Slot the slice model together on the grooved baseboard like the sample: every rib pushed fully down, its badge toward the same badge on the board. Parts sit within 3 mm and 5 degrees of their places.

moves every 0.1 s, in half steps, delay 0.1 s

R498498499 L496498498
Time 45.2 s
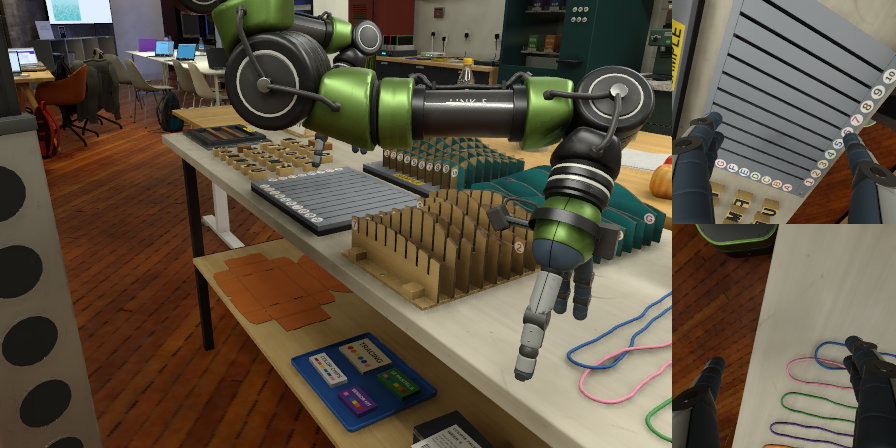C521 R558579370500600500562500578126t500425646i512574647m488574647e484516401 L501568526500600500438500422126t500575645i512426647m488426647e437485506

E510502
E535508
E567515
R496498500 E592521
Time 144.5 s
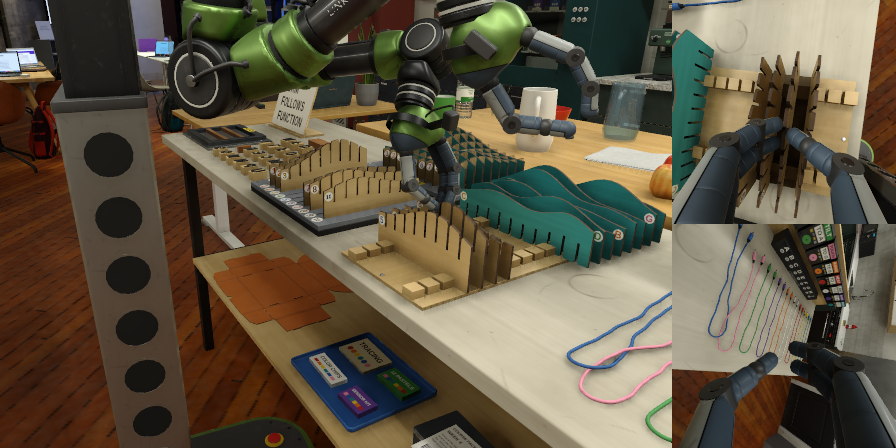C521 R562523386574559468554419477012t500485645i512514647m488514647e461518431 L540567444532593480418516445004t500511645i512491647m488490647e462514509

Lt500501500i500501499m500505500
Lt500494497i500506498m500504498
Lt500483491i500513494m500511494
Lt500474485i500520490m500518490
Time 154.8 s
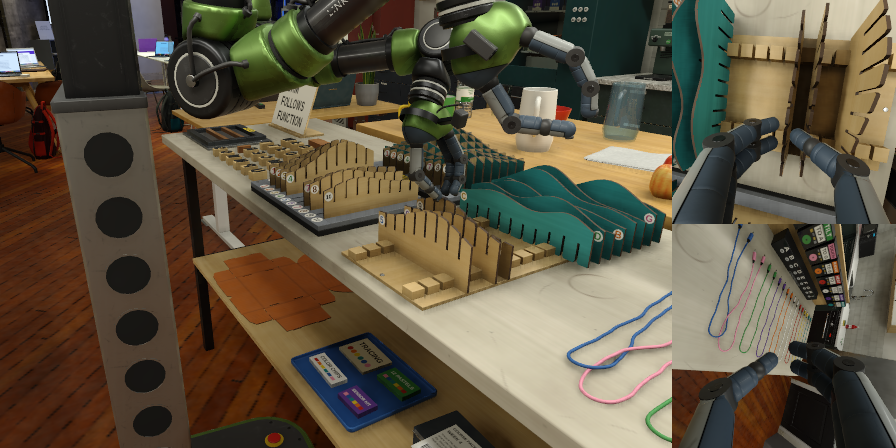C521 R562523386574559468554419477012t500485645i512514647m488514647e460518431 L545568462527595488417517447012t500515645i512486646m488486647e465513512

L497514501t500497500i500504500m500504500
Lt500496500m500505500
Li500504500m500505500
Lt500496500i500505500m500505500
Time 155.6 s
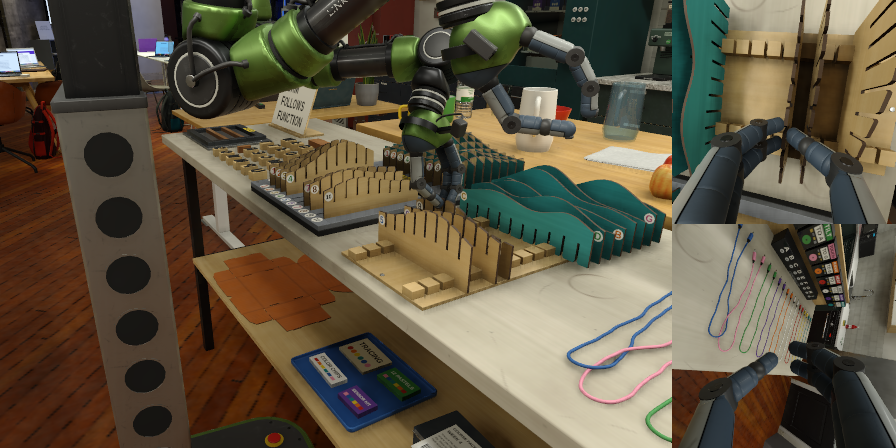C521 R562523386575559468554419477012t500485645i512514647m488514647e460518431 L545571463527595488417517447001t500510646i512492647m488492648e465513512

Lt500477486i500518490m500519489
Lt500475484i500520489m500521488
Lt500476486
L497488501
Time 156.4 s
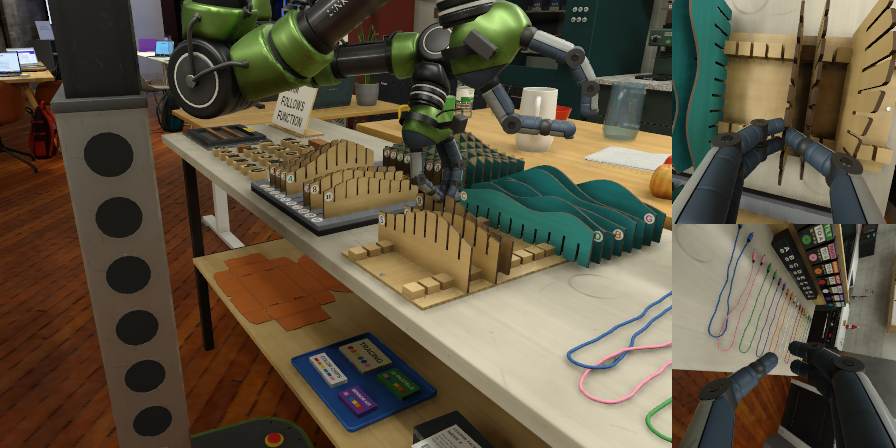C521 R562523386575559468554419477012t500485645i512514647m488514647e460518431 L545568463527595488417517447000t500508644i512493646m488494646e465513512

L492402503498488499500
L477398514498468499500
L456406527498446499500
L441432538498428499500
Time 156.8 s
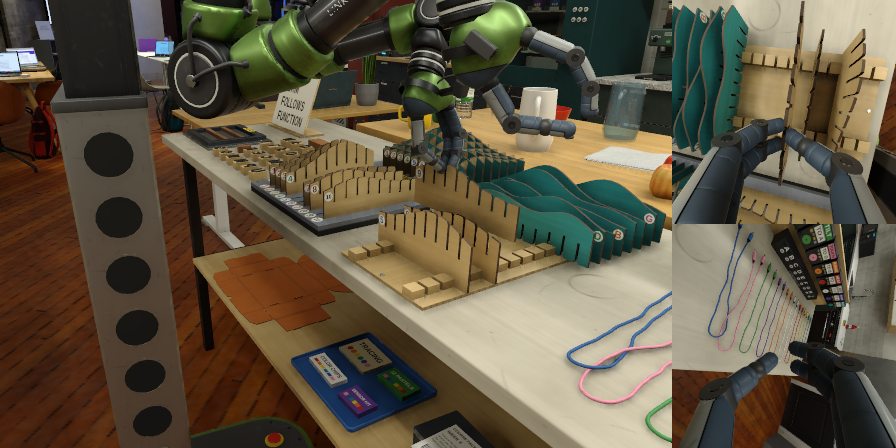C521 R562523386574559468554419477012t500485645i512514647m488514647e460518431 L544554463528595489421517442000t500508644i512493646m488494646e464514513

L435454547498418499500
L432472554499416497500
L432480560499414497500
L429482566499414497500
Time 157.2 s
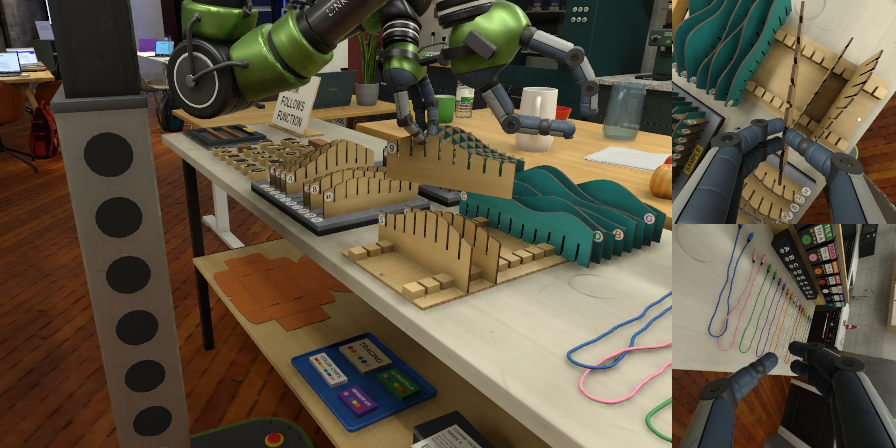C521 R561523386575559468554419477012t500485645i512514647m488514647e460518431 L535545470531595501452517414000t500508644i512493646m488494646e451518518

L425484571499414497500
L421484576499416497500
L415488580500416496500
L409496584502416496500
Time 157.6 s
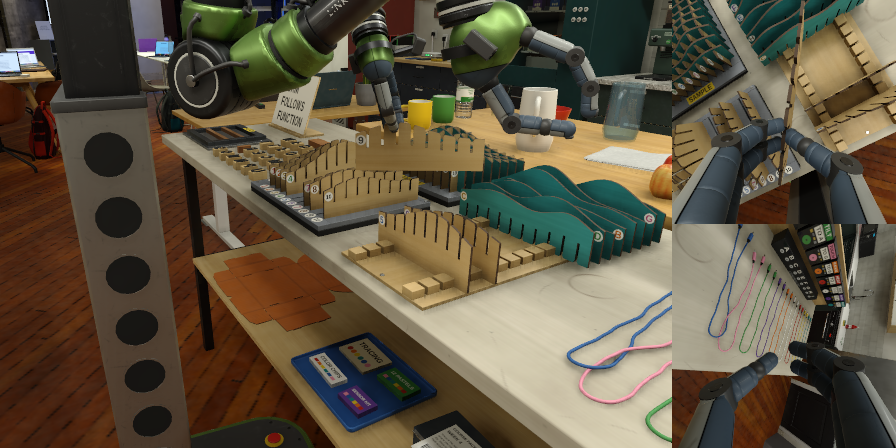C521 R562523386575559468554419477012t500485645i512514647m488514647e461518431 L523543482528595515498516401000t500508644i512493646m488494646e435519525

L406514585502418496500
L421548571501432498500
L439580553501448498500
L464596530
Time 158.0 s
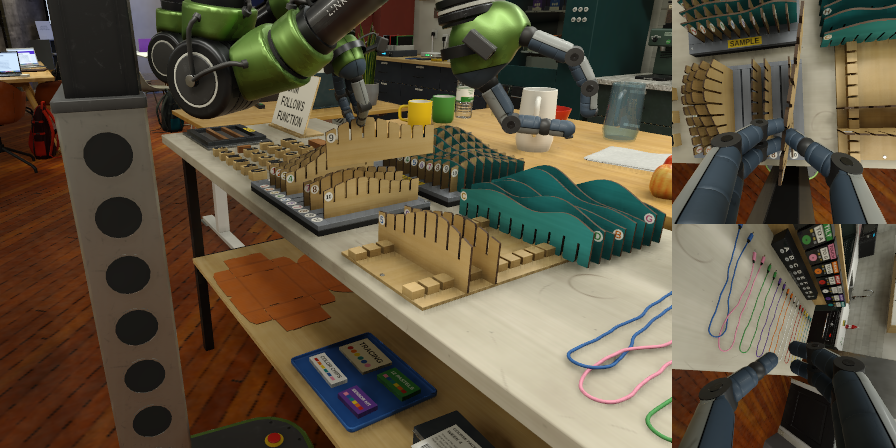C521 R561523386575559468554419477012t500485645i512514647m488514647e461518431 L509544496520594527543516411000t500508644i512493646m488494646e418518534

L481592514
L494576504
L497560501500498500500
L498542499
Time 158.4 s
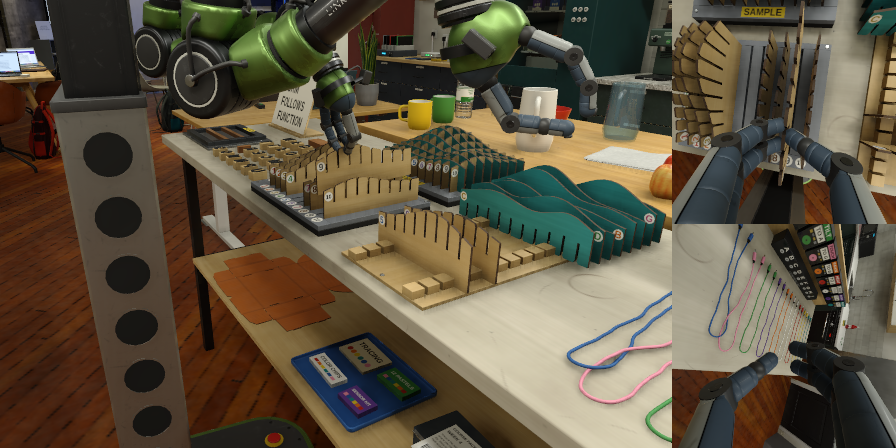C521 R561523386575559468554419477012t500485645i512514647m488514647e461518431 L504559500517594530554516417000t500508644i512493646m488494646e410515538

L498528499
L498516499
hold
hold
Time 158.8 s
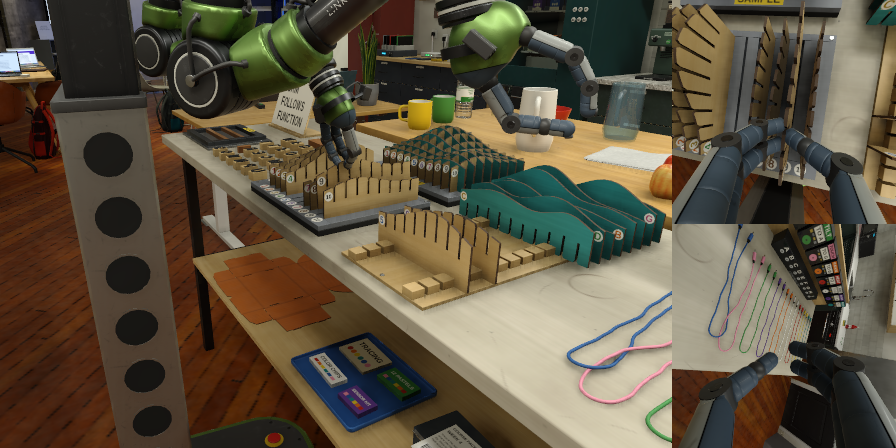C521 R561523386575559468554419477012t500485645i512514647m488514647e461518431 L504565499516594530554516418000t500508644i512493646m488494646e410515539

hold
hold
hold
hold
L500498500
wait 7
L498504499503502499500t500478488i500520489
L498510499
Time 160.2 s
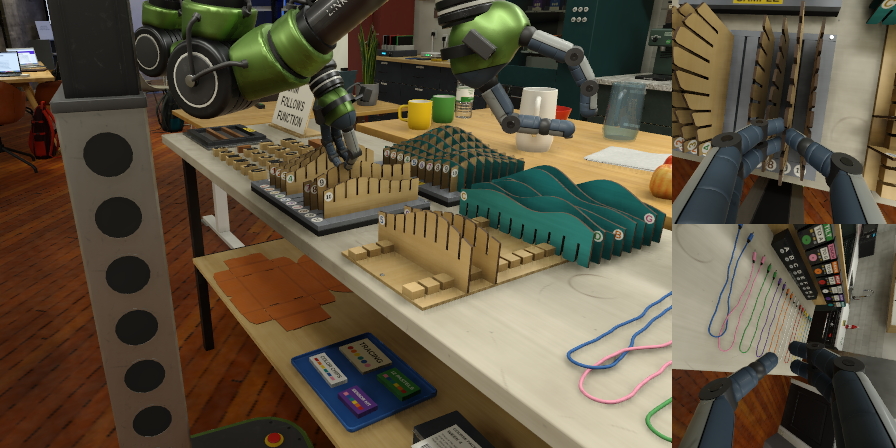C521 R561523386575559468554419477012t500485645i512514647m488514647e461518431 L504565499516594529554516417000t500508644i512493646m488494646e410515539

L498516499
L498516499
L495514496500502500500
L493512495
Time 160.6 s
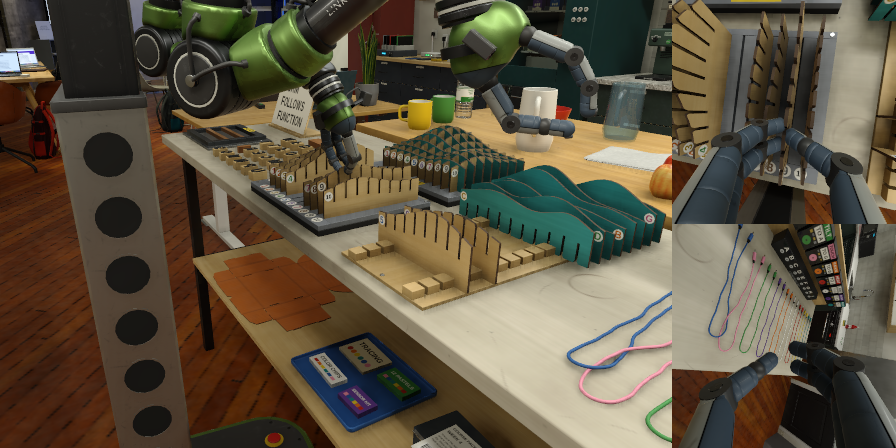C521 R561523386575559468554419477012t500485645i512514647m488514647e461518431 L504568499517594530553517417000t500508644i512493646m488494646e410515539

L494508498498502504500
L502504501495500507500
L505500504
L505500504
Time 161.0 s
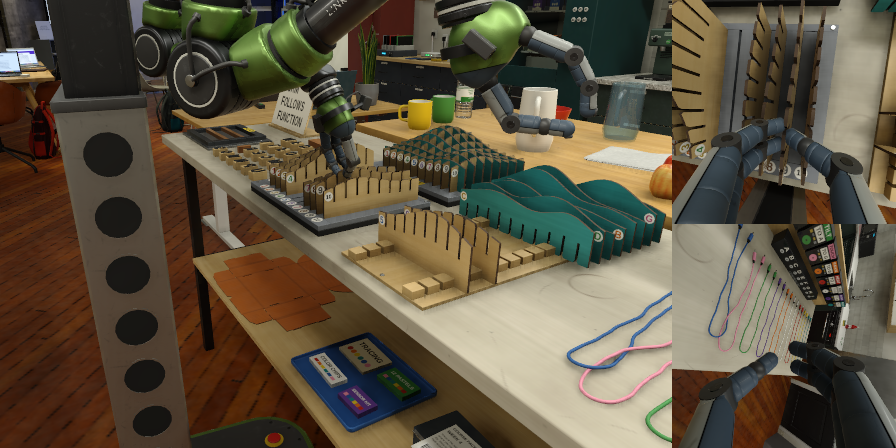C521 R561523386575559468554419477012t500485645i512514647m488514647e461518431 L504569499515595529552517417000t500508644i512493646m488494646e410515538

L503500503499500502500
hold
hold
L498498499
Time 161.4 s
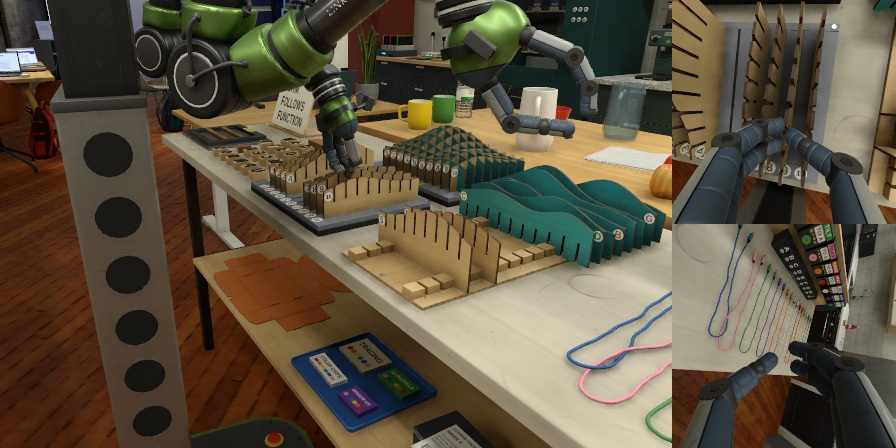C521 R561523386575559468554419477012t500485645i512514647m488514647e461518431 L505569499514595528552517416000t500508644i512493646m488494646e411516537

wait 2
Lt500488495i500511495m500511495
Lt500501500i500501500m500501500
Lt500501500i500499500m500499500
Lt500502500i500497500m500497500
Lt500502499i500497499m500497499
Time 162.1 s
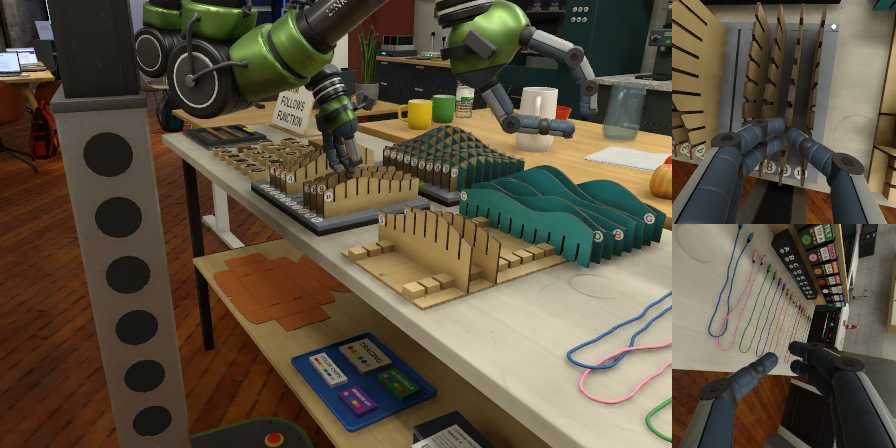C521 R561523386575559468554419477012t500485645i512514647m488514647e461518431 L505569499514595528552517416001t500511645i512492646m488493647e411516537

hold
Li500498500
Lt500501501i500497501m500496501
L500494500t500502501i500497501
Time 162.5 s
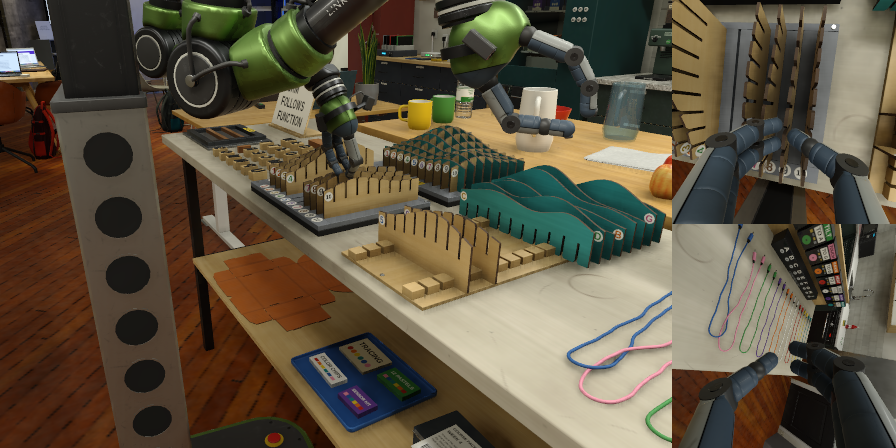C521 R561523386575559468554419477012t500485645i512514647m488514647e461518431 L504569499514595528552517417006t500513644i512489646m488490646e411516537

L499486502
L502468496500502500500t500502501
L504446491500506500500m500499500
L520436467499518502500i500499500
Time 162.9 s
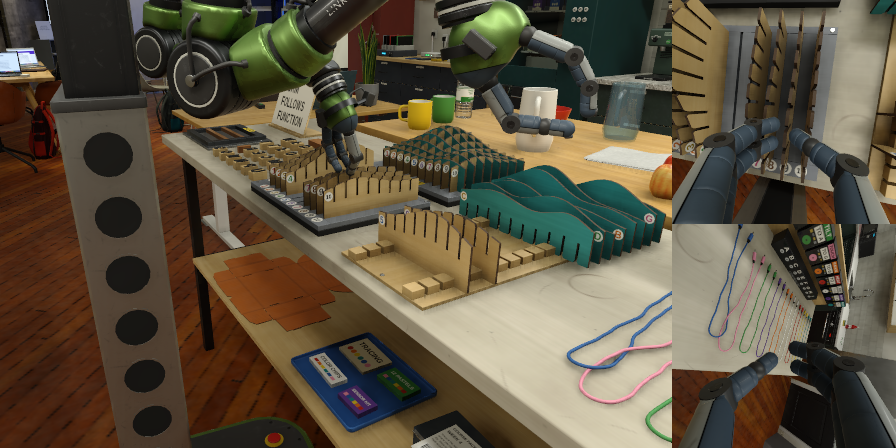C521 R561523386575559468554419477012t500485645i512514647m488514647e461518431 L505566499514595528552517416010t500515645i512487646m488487647e411516537

L541440439498536504500
L561456411498554506500
L574472390497568507500
L579484383498576510500
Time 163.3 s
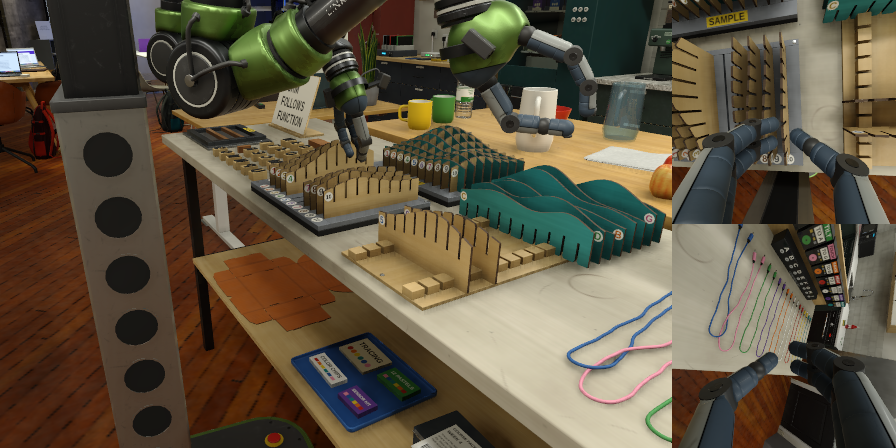C521 R561523386575559468554419477012t500485645i512514647m488514647e460518431 L513557487518596523528518406012t500515645i512486646m488486647e424519531

L577492382498580510500
L575492388500580511500
L569494396500580511500
L566492404501580509500
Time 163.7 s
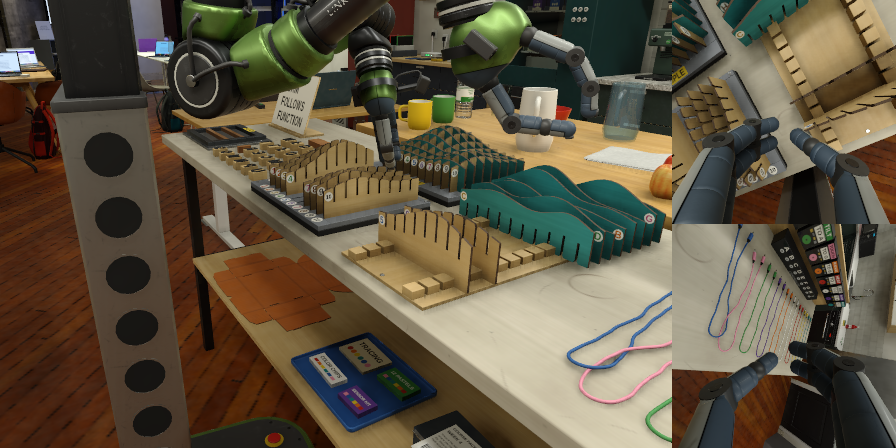C521 R562523386574559468554419477012t500485645i512514647m488514647e460518431 L525556470521597516489518402012t500515645i512486646m488486647e440519522

L565492410501580509500
L567494417502580510500
L568496424505580509500
L566506434506576507500
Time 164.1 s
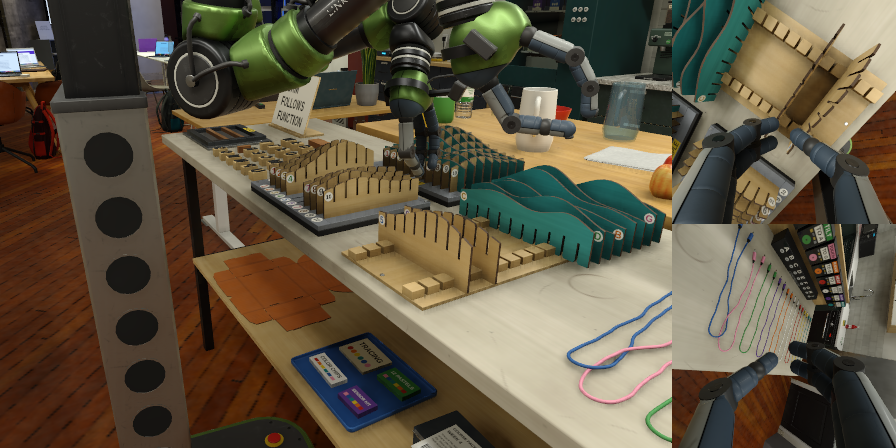C521 R562523386574559468554419477012t500485645i512514647m488514647e460518431 L536555455521598507446518418012t500515645i512486646m488486647e459515510

L562524445504570506500
L548540462503556503500
L529550477503536503500
L513548490502518501500
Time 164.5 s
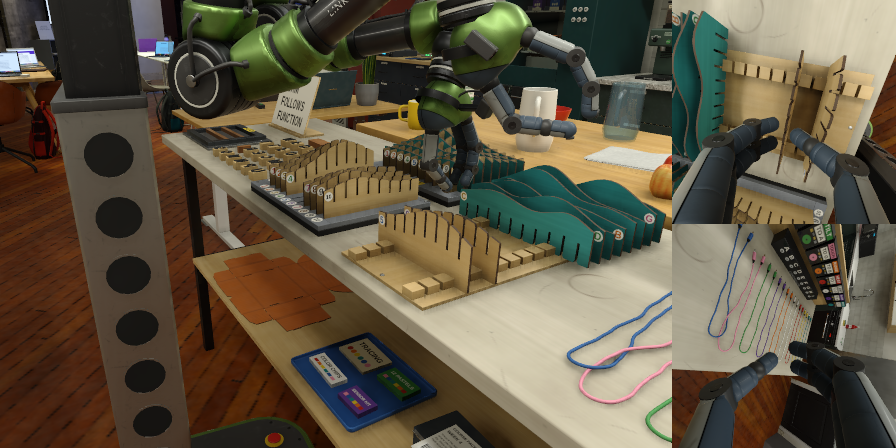C521 R562523386574559468554419477012t500485645i512514647m488514647e460518431 L546560446519598503419517445012t500515645i512486646m488486647e475506500

L503538497500508500500
L500526500
hold
hold
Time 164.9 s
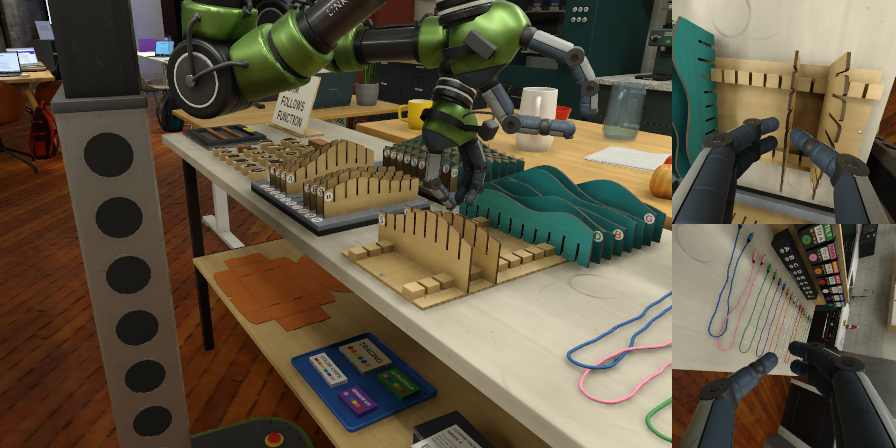C521 R561523386575559468554419477012t500485645i512514647m488514647e460518431 L547566445519598502415517449012t500515645i512486646m488486647e478504498

hold
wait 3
L495498502
hold
L495498502
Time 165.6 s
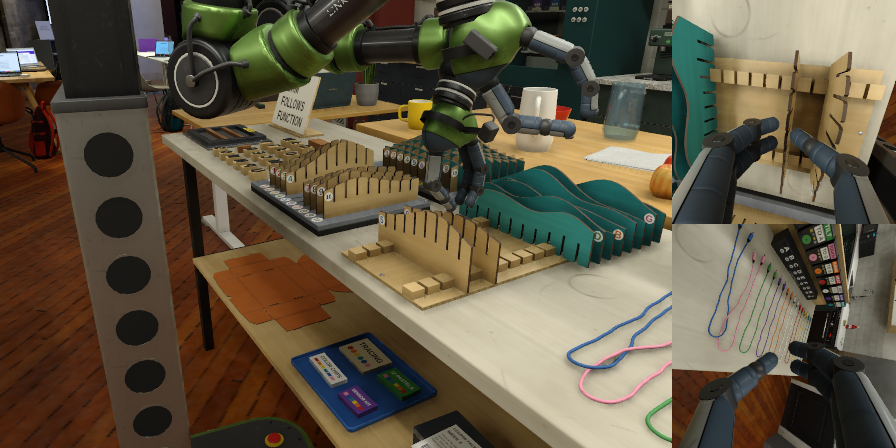C521 R562523386575559468554419477012t500485645i512514647m488514647e460518431 L547566445519598502416517449012t500515645i512486646m488486647e478504498

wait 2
L497508503
L497518503
L497526503
L497526501
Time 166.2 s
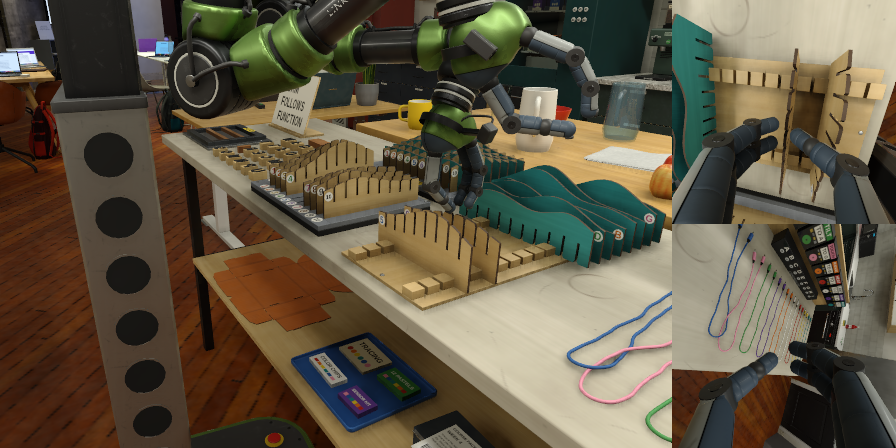C521 R562523386574559468554419477012t500485645i512514647m488514647e460518431 L547567445519598502415517449012t500515645i512486646m488486647e478504498

L497520501
L496514500t500496500i500504500m500504500
Lt500495500m500505500
Lt500495500i500504500m500505500
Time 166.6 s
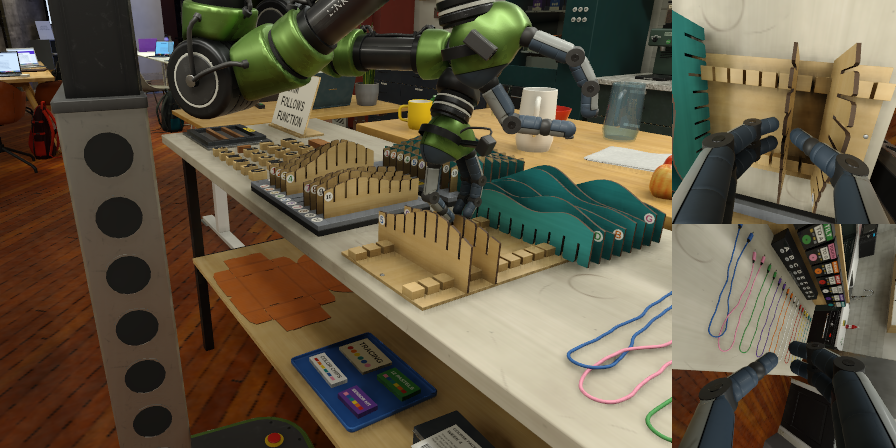C521 R562523386574559468554419477012t500485645i512514647m488514647e460518431 L547571445519598502416517449011t500515645i512487646m488487647e478504498

Lt500495500i500505500m500505500
L497498501t500495500m500505500
Lt500500499i500505500m500501500
Lt500494497i500504498m500505498
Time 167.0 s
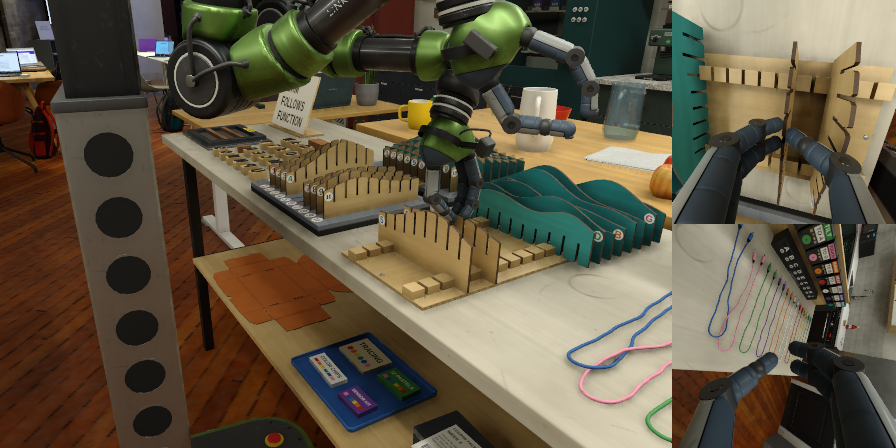C521 R562523386575559468554419477012t500485645i512514647m488514647e460518431 L547572445519598502416517449001t500510646i512491647m488491647e478504498

Lt500484491i500512494m500513493
Lt500474485i500518490m500520489
Lt500474484i500519490m500521489
L497496501i500519490
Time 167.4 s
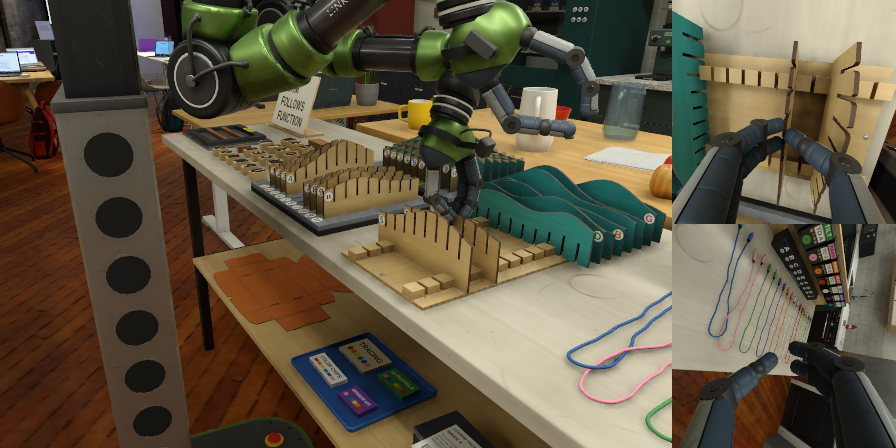C521 R562523386574559468554419477012t500485645i512514647m488514647e460518431 L547572445519598502416517449000t500508644i512493646m488493646e478504498

L497488501
L497476501t500476486
L497458501
L497438501500498500500
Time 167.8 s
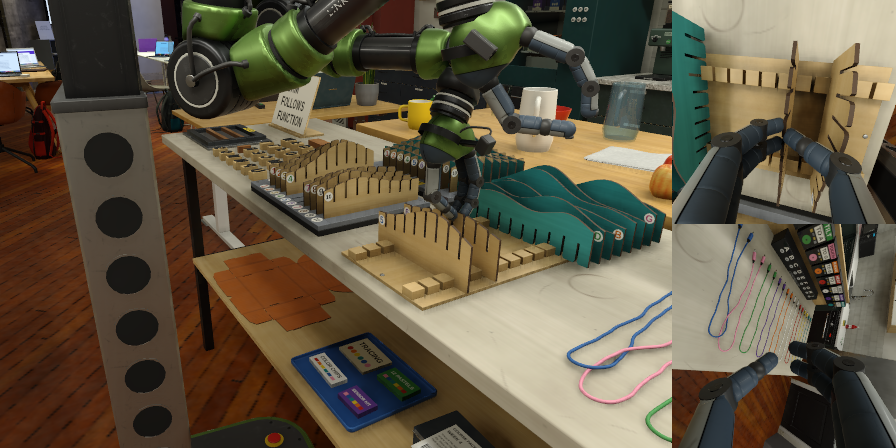C521 R562523386575559468554419477012t500485645i512514647m488514647e460518431 L547570445519598502415517449000t500508644i512493646m488493646e478504498

L494414508500494500500
L490396520501486498500
L475392555499464497500
L456398590499442497500
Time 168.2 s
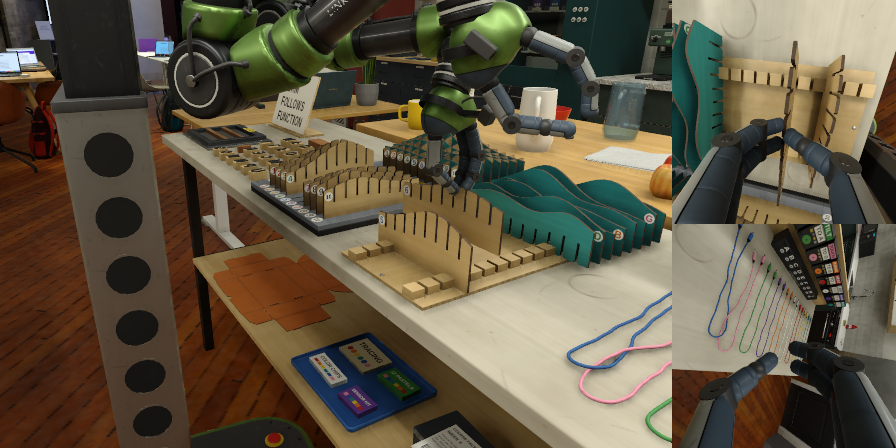C521 R562523386574559468554419477012t500485645i512514647m488514647e460518431 L547558446519598502417517447000t500508644i512493646m488493646e477505499

L438418624498424499500
L428434641499416502500
L425450651500414504500
L424462652502414505500
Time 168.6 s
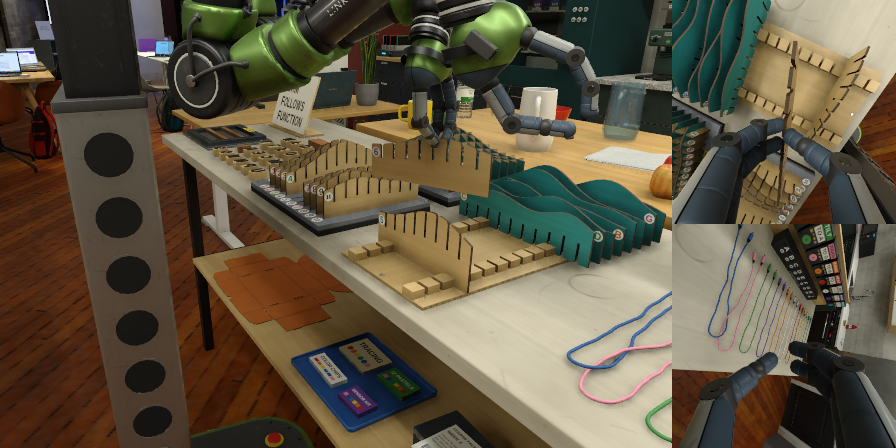C521 R562523386575559468554419477012t500485645i512514647m488514647e460518431 L539544463518598508442517421000t500508644i512493646m488493646e466513509

L421474654502414505500
L421486654502416505500
L420498655502416505500i500520489m500521489
L420508657502418505500
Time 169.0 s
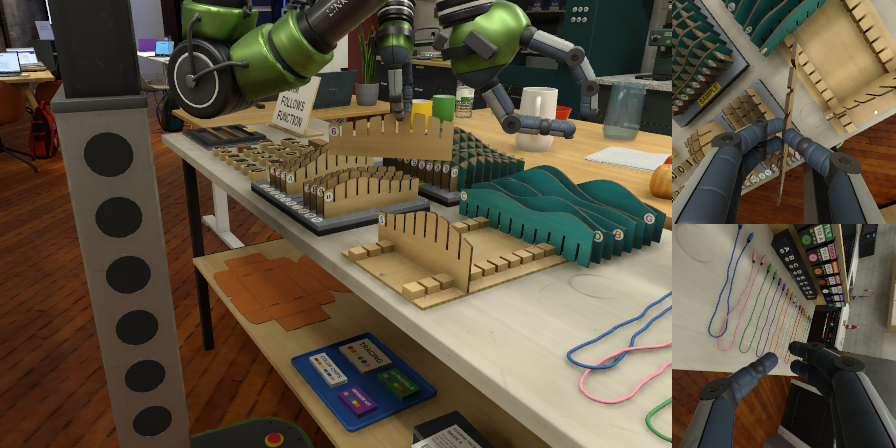C521 R562523386575559468554419477012t500485645i512514647m488514647e461518431 L527538488510598515484516403000t500508644i512493646m488493646e450518520

L422520658502418505500
L425534651500420504500
L436562627501432503500
L451588597501448503500
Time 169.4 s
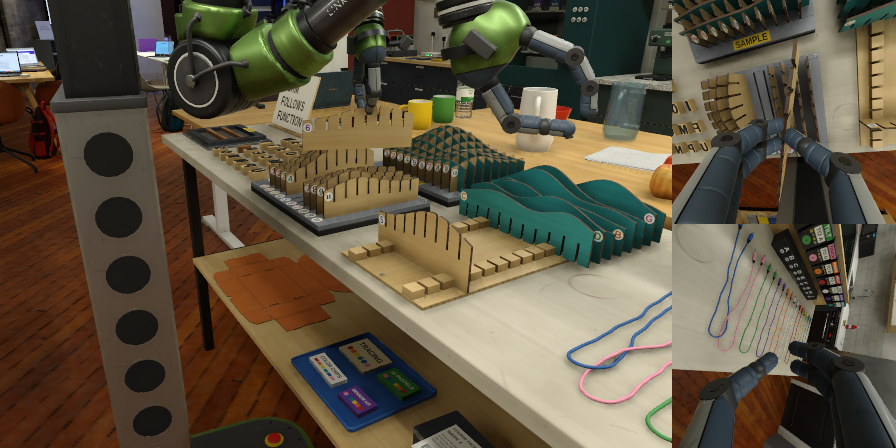C521 R561523386575559468554419477012t500485645i512514647m488514647e461518431 L514541513499599517529516406000t500508644i512493646m488493646e432519525

L469600559504468502500
L484598528
L494582508
L497566501
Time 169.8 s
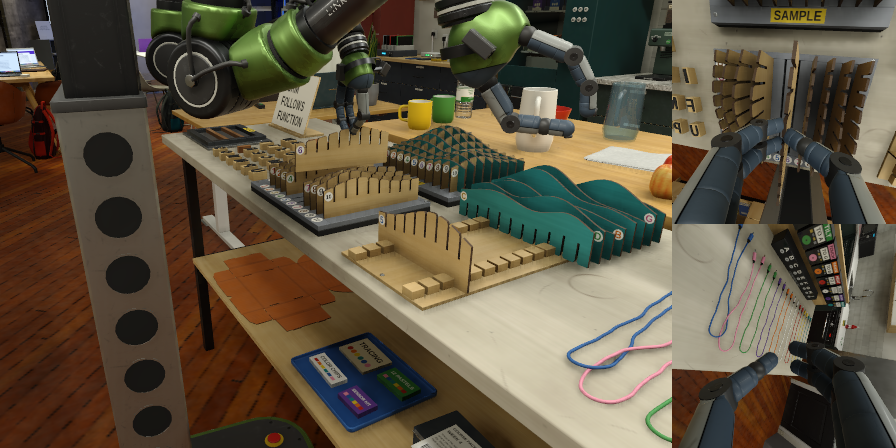C521 R561523386575559468554419477012t500485645i512514647m488514647e461518431 L508557526494598517550517415000t500508644i512493646m488493646e418518524

L497546501
L497530501
L498516499
L498506499
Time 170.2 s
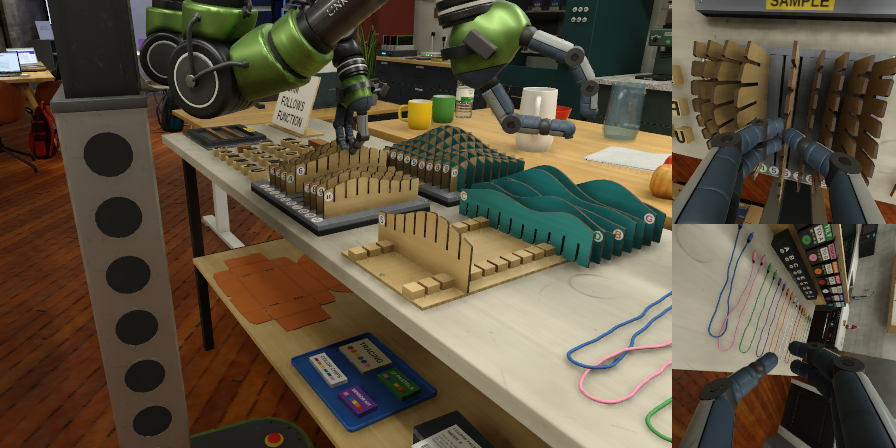C521 R561523386575559468554419477012t500485645i512514647m488514647e461518431 L508564526494598517550518415000t500508644i512493646m488493646e417518524

hold
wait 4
L501500498
hold
Lt500477487m500521488
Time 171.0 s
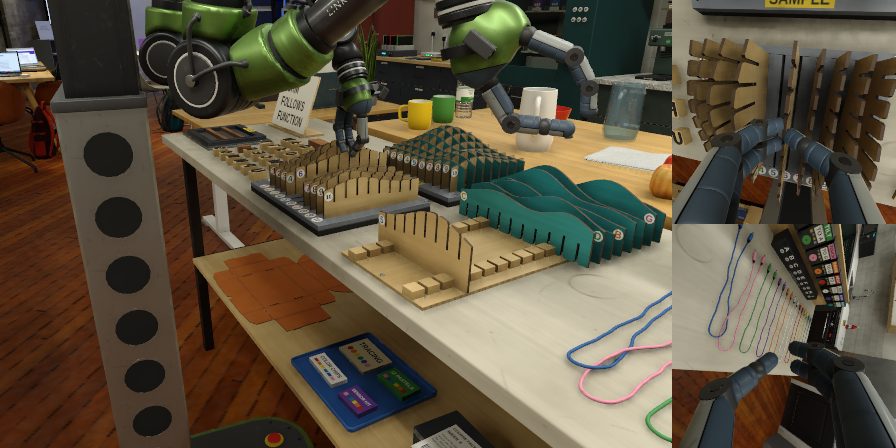C521 R561523386575559468554419477012t500485645i512514647m488514647e461518431 L508565526494598517550518415000t500508644i512493646m488493646e417518524

hold
hold
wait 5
L498502499498502499500
L500506500496502498500
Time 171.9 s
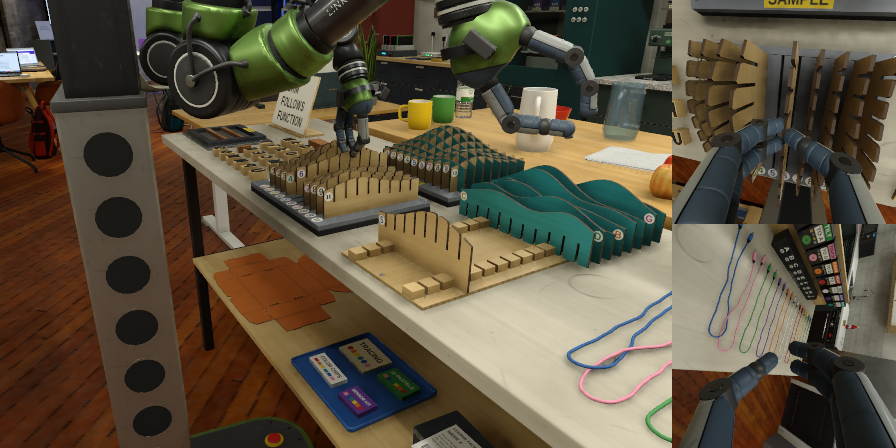C521 R561523386575559468554419477012t500485645i512514647m488514647e461518431 L508565526494598517550518415000t500508644i512493646m488493646e417518524

L500510500
L499514502
L501514503
L503512503
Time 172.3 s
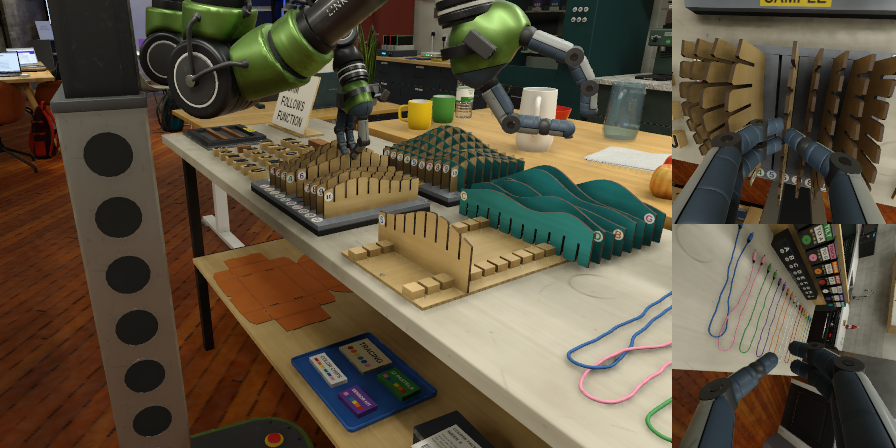C521 R561523386575559468554419477012t500485645i512514647m488514647e461518431 L508567526495599516550516415000t500508644i512493646m488493646e417518524

L502508501502500496500
L498506499503500493500
L494510498
L493512497502500494500
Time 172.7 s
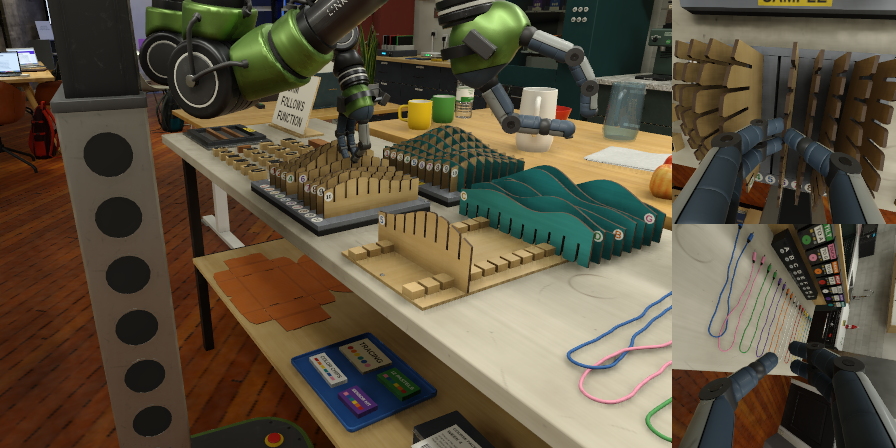C521 R561523386575559468554419477012t500485645i512514647m488514647e461518431 L509569526496599516550516415000t500508644i512493646m488493646e416518523

L494510498i500521488
hold
hold
hold
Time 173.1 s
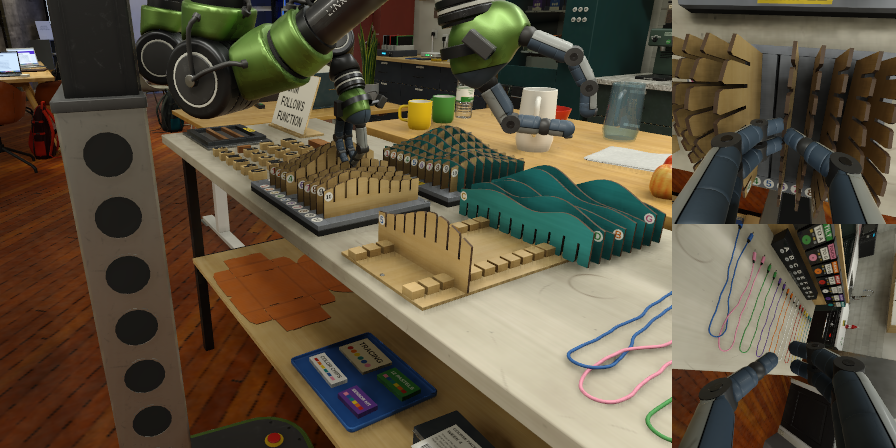C521 R561523386575559468554419477012t500485645i512514647m488514647e461518431 L508570526498599517550516415000t500508644i512493646m488493646e414517524

Lt500482491i500516492m500516492
Lt500494498i500506498m500506498
Lt500501500i500499500m500499500
Lt500502500i500498500m500498500
Lt500503499i500497499m500497499
Li500497499m500497499
Lt500502500i500498500m500498500
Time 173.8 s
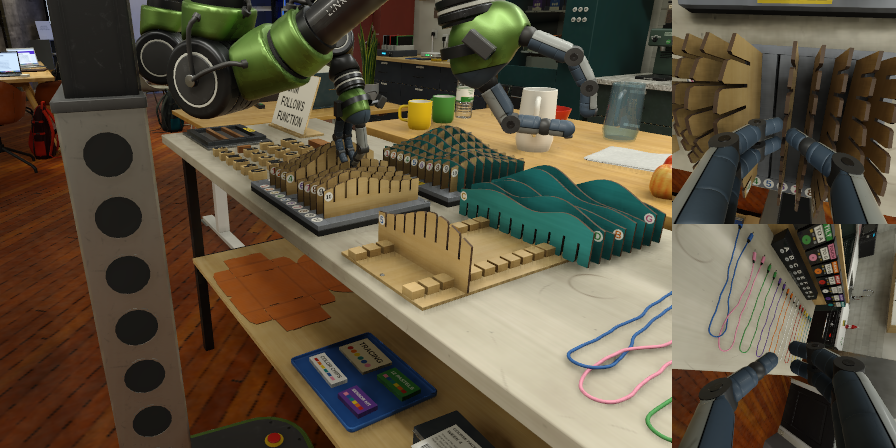C521 R561523386575559468554419477012t500485645i512514647m488514647e461518431 L508570526498598517550516415003t500511645i512490646m488491646e414517523

Li500498500m500497500
L498498499t500502501i500498501m500498501
L498490499t500502501i500498501m500498501
L498476499t500502501i500498501
L500454494501504498500m500499500
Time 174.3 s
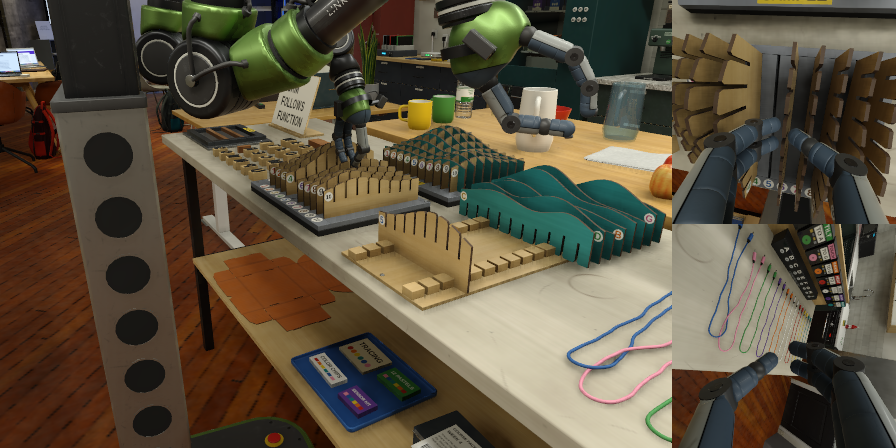C521 R561523386575559468554419477012t500485645i512514647m488514647e461518431 L508570526498598517550516415009t500513645i512487646m488487646e414517524

L507438483501512498500
L518438458502530494500t500501500
L531450431504550491500
L542468403505566487500
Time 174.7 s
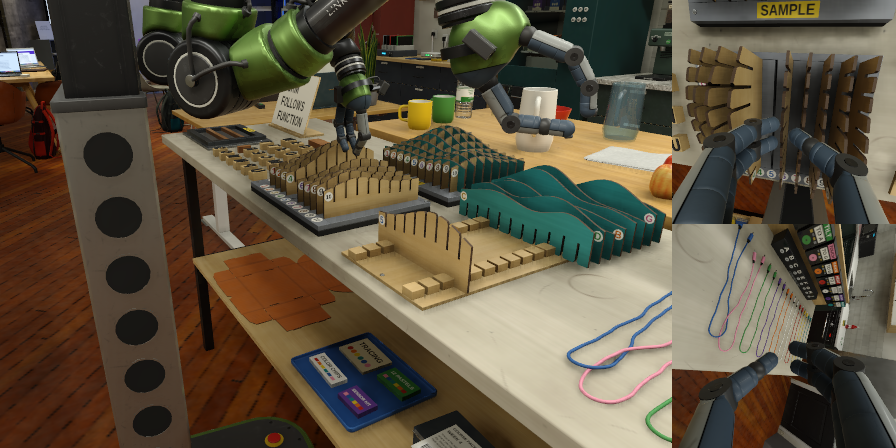C521 R561523386575559468554419477012t500485645i512514647m488514647e461518431 L509562523501598518545516412011t500514645i512486647m488486646e416518524

L549482388504574484500
L549492377502578484500
L547494372500578485500
L543494366498580484500
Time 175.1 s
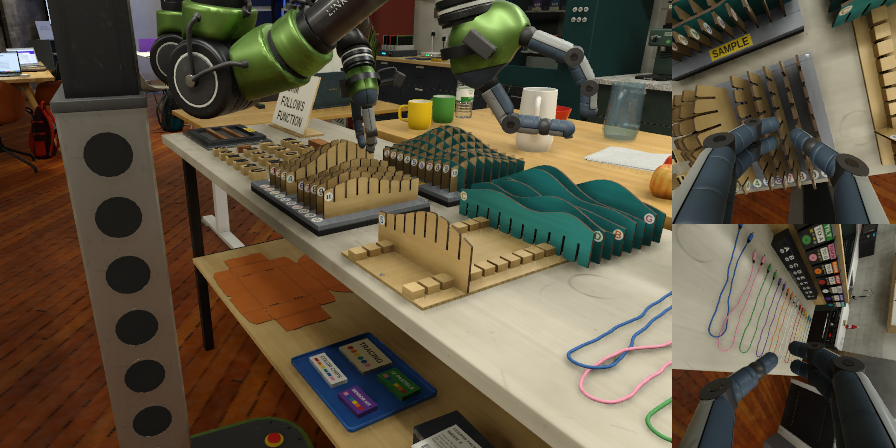C521 R561523386575559468554419477012t500485645i512514647m488514647e460518431 L517558506516597518510517402012t500515645i512486647m488486646e423519527

L540494363496580483500
L534494360494580484500
L529494358491580485500
L522496358488580486500
